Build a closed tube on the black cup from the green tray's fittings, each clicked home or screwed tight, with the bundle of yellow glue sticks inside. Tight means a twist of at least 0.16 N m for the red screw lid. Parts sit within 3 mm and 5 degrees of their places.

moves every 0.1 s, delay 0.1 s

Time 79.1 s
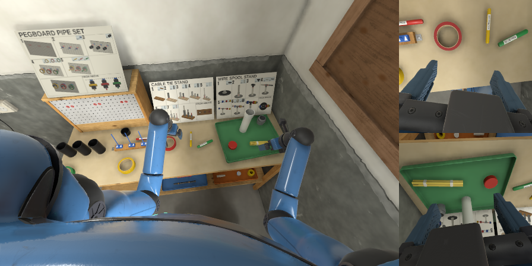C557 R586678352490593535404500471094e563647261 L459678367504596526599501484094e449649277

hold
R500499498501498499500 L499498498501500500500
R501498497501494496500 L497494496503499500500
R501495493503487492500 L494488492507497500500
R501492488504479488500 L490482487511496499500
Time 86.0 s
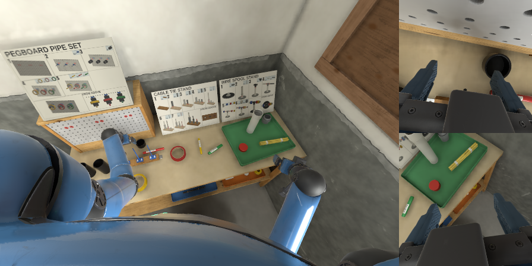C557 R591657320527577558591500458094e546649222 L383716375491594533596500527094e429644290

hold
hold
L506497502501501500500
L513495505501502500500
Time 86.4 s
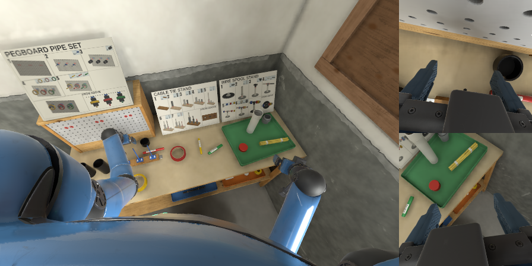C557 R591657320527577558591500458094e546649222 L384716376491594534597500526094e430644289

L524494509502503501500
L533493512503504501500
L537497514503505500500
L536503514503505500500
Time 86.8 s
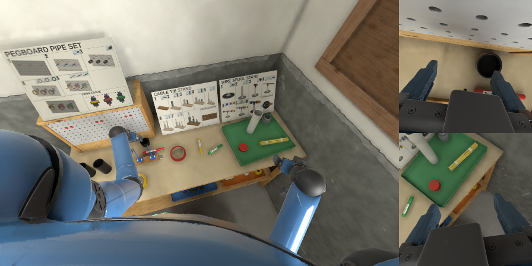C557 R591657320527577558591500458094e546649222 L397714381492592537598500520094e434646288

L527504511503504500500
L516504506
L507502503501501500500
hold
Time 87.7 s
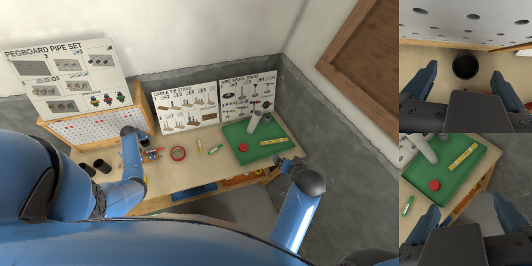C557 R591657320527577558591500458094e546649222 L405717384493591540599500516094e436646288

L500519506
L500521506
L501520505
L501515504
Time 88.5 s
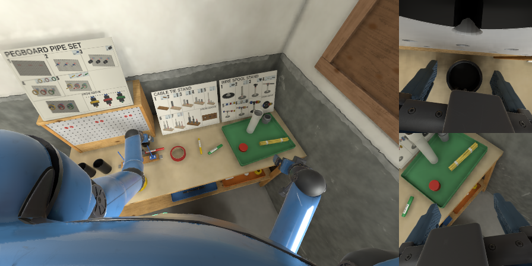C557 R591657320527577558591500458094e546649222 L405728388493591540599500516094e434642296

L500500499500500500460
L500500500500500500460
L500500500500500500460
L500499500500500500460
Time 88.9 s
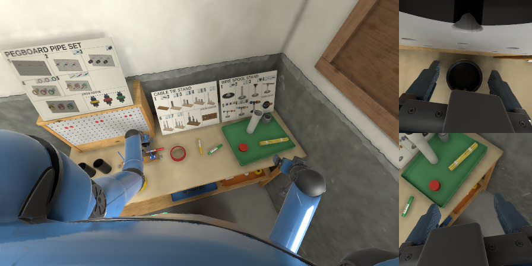C557 R591657320527577558591500458094e546649222 L405729388493591540599500516072e434642296

L500499500500500500460
L500500500500500500460
L500500500500500500490
L500500500500500500490
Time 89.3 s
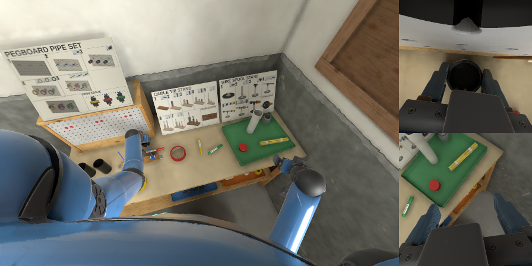C557 R591657320527577558591500458094e546649222 L405728388493591540599500516057e434642296

L500499500500500500490
L500495499
L500490498
L500482498
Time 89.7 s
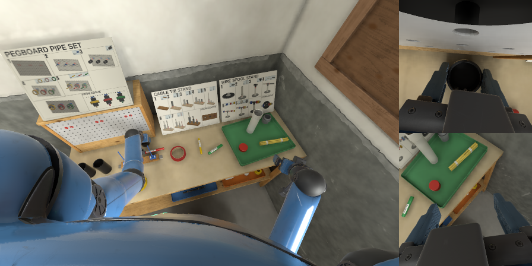C557 R591657320527577558591500458094e546649222 L405726388493591540599500516057e435643294

L501473497
L501464496
L501459494
L501457494
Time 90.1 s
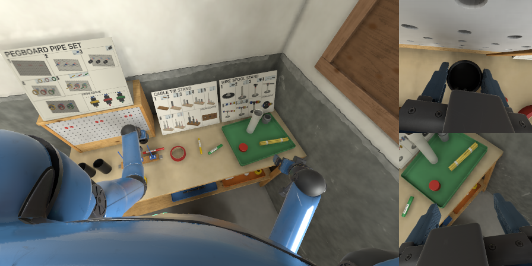C557 R591657320527577558591500458094e546649222 L406711386493591540599500516057e437646288

L502457495
L507460492500502500500
L515462489501504500500
L527467485502506499500
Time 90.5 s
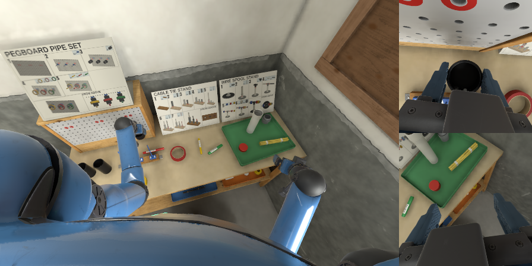C557 R591657320527577558591500458094e546649222 L409693382494591541599500514057e439648282

L537472481502508498500
L545475477503510498500
L550477475504511498500
L552479475504511498500
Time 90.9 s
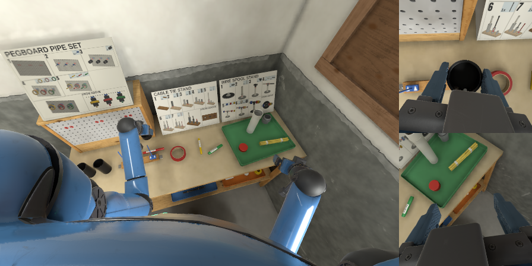C557 R591657320527577558591500458094e546649222 L428681372502589546600497500057e445650270

L552479475505512499500
L552479475505512499500
L552479474505511498500
L552478474505511498500
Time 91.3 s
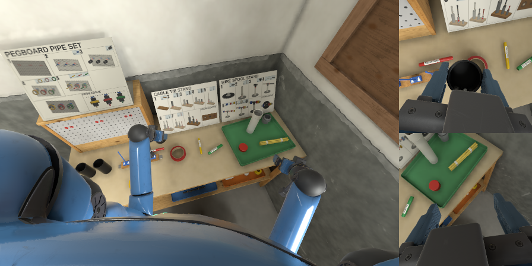C557 R591657320527577558591500458094e546649222 L451672361512585551598497483057e447651256

L552478474506512499500
L552478475506512499500
L550479476506511499500
L544482478506509499500
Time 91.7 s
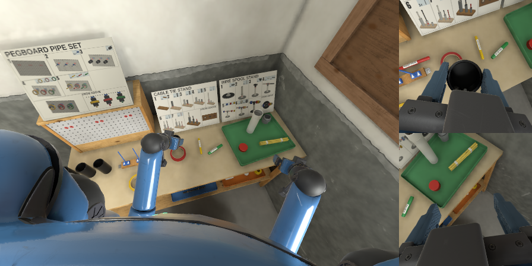C557 R591657320527577558591500458094e546649222 L474662350521580556594499466057e444650247

L536485482505507499500
L525489488503506499500
L515494493
L508498497501502500500
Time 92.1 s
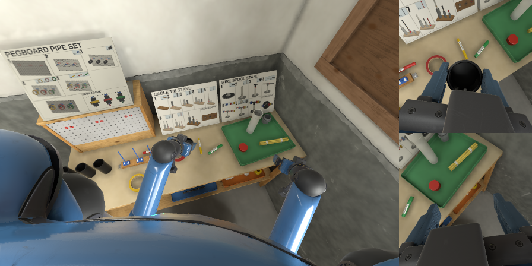C557 R591657320527577558591500458094e546649222 L485657344526577558591500459057e441649245

hold
hold
hold
B500499502
B500494508
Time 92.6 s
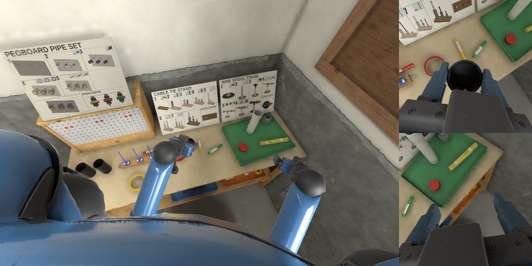C557 R591657320527577558591500458094e546649222 L486657344527577559591500458057e441649245

B499488516
B499481525
B499475533
B499469540
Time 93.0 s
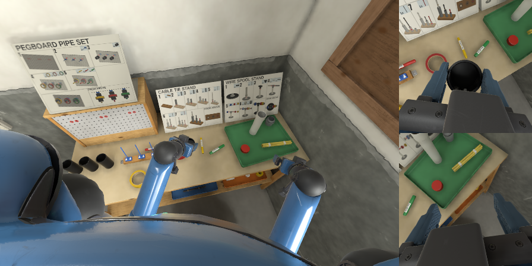C557 R591656320527577558591500458094e547649222 L486657344527576559591500458057e442649245

B499465547
B499460553
B499456558
B499453563
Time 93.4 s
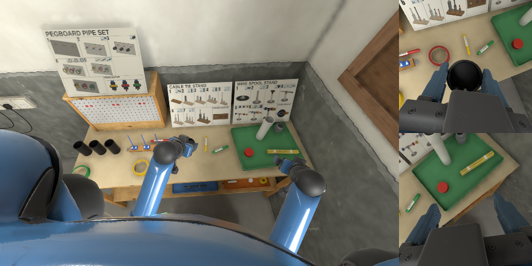C557 R591657320527577558591500458094e547649222 L486657344527576559591500458057e441649245

B500450567
B500448570
B500447571
B500447571
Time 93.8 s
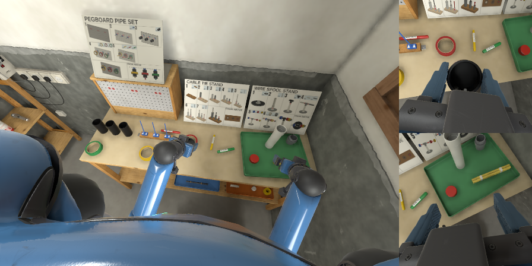C557 R591657320527577558591500458094e546650222 L486657344527576559591500458057e441649246

B500447571
B500448569
B499450566
B499453563
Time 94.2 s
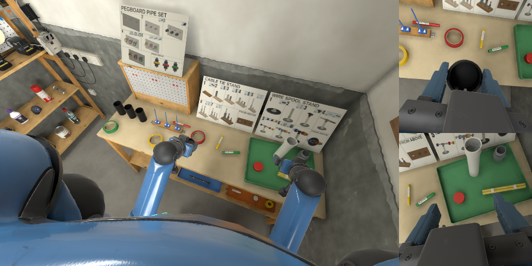C557 R591657320527577558591500458094e546649222 L486657344527576559591500458057e440649245

B499457558
B499461552
B499465546
B499471539
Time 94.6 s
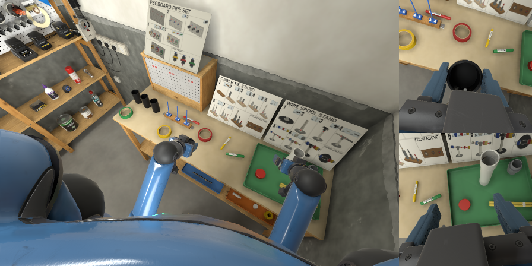C557 R591657320527577558591500458094e545649222 L486657344527576559591501458057e440649246

B499477532
B499482524
B500488516
hold
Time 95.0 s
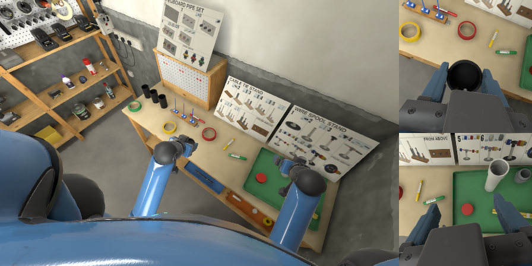C557 R591657320527577558591500458094e545649222 L486657344527576559591501458057e440649246

hold
hold
hold
hold
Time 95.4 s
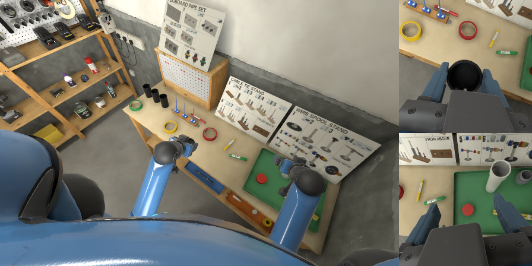C557 R591657320527577558591500458094e547649222 L486657344527577559591500458057e441649245

L501499499
hold
hold
hold
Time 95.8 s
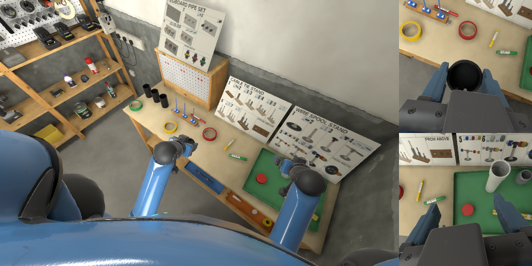C557 R591657320527577558591500458094e546649222 L486657344527577559591501458057e440649245

hold
L502504502
L505510504499500501500
L510518509498501502500
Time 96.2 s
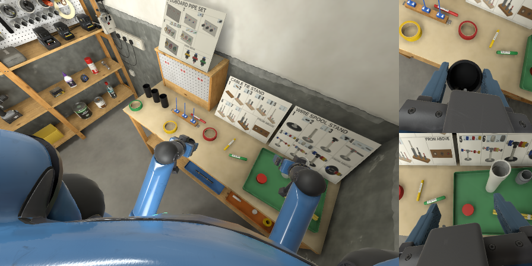C557 R591657320527577558591500458094e546649222 L487659345526577558591501458057e441650246

L514527513497502502500
L518536518495502502500
L521543521495502502500
L523546522495503503500
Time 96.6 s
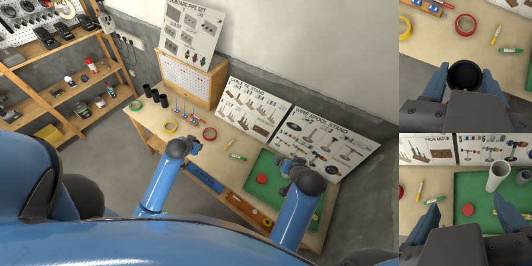C557 R591657320527577558591500458094e546649222 L495675352525582552589501455057e444651254

L524546521494503503500
L524546521494502502500
L523546522495502502500
L523546522495503503500
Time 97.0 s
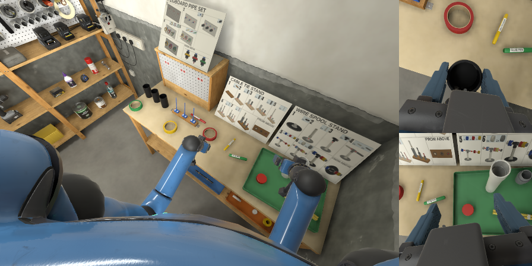C557 R591657320527577558591500458094e546649222 L505696362523587544588501452057e452650267

L523545521495503503500
L520542518495502502500
L516539515496502501500
L511534511497502501500
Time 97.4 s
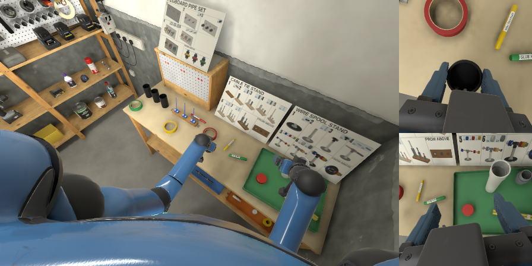C557 R591657320527577558591500458094e546649222 L514716370522591536586500449057e461647282

L507528506
L503521502
L501515501
L500510500
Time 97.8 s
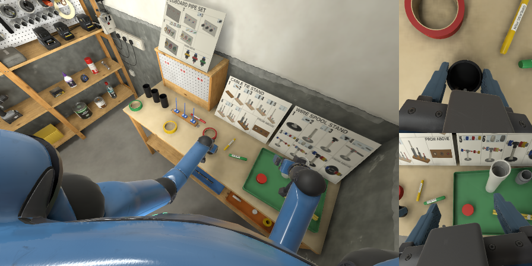C557 R591657320527577558591500458094e546649222 L516726372521591535585500448057e464645288

L500506500
L500504500
L500504500
hold
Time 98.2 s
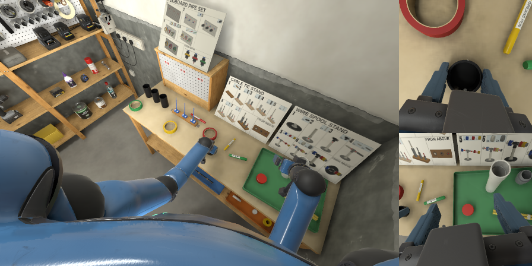C557 R591657320527577558591500458094e546649222 L516728372521591535585500448057e465644289

hold
R505503501500501500500 L499501499500500500516
R512507502500502500500 L499500499
R522514505499504500500 L499497499
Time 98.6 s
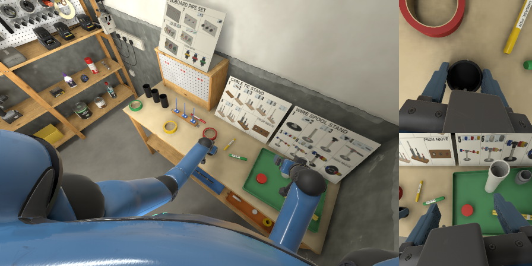C557 R594658321528577558590500457094e546650223 L516728372522591535585500448057e465644289

R532521508499507501500 L499493498
R541527509499509501500 L497485496
R547530510499510500500 L494479492500501500500
R544528509500509500500 L489475486502502499500
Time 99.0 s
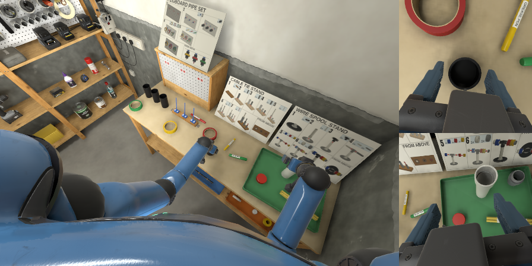C557 R611670325534578553584500446094e549651231 L514722370522591535585500447073e462646284

R536523506500507500500 L484472481503503497521
R525515504500505499500 L478473475505505496500
R514508502500504499500 L474475471506506495500
R506503500 L472477470507506495500
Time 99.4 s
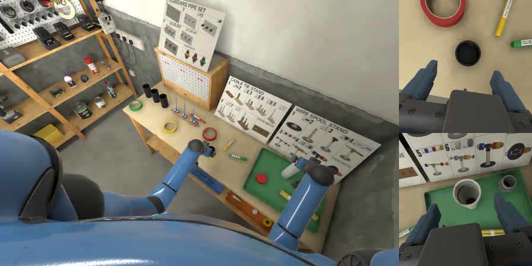C557 R623678327538578550579500439094e553651237 L505710360529587539581499442094e451651266

L473478470507506495500
R500500500 L476480473507506495500
L480484479506505496500
L487489486504503498500
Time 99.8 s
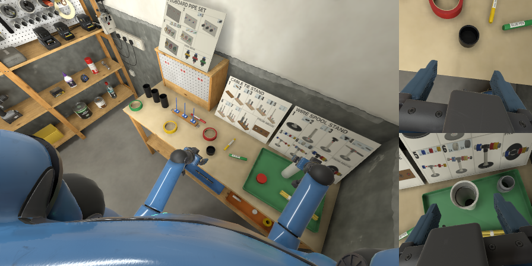C557 R624678327538578549579500439094e553651237 L495702348539580545576500435094e443650248

L493493492502501498500
L496497496501501499500
hold
hold
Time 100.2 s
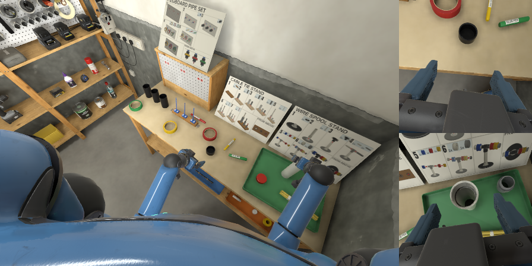C557 R623678327538578549579500439094e553651237 L493700345541579546575500433094e441649243

hold
R501502501
R502505503
R504510507
R507515510
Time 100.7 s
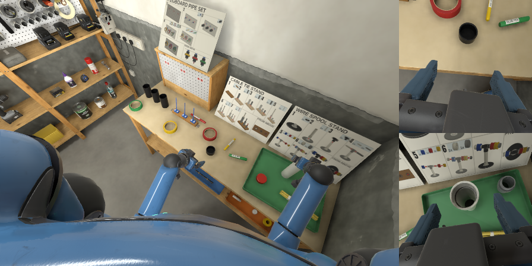C557 R624680328538578549579500439094e554651238 L493700346541579546575500433094e441649244

R508518511
R509520511
R508519511
R507516510
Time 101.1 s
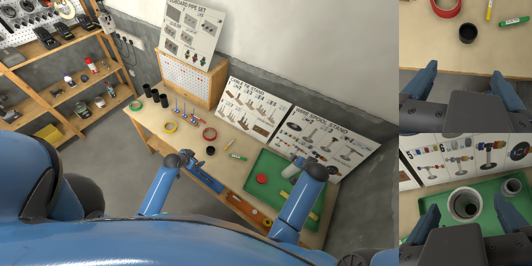C557 R628688333538578549579500439094e557651242 L493700346541579546575500433094e441649244

R505511507 L500500500
R503506504
R501503501
hold
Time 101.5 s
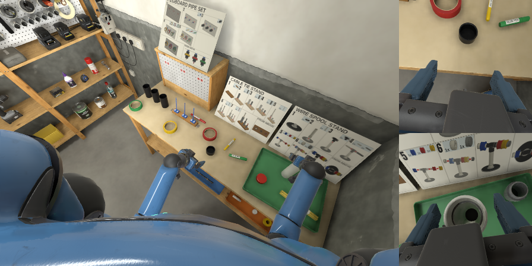C557 R630693336538578549579500439094e558650244 L493700346541579546575500433094e441649244

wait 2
R500500500500500500460
R500500500500500500460
R500500500500500500460
hold
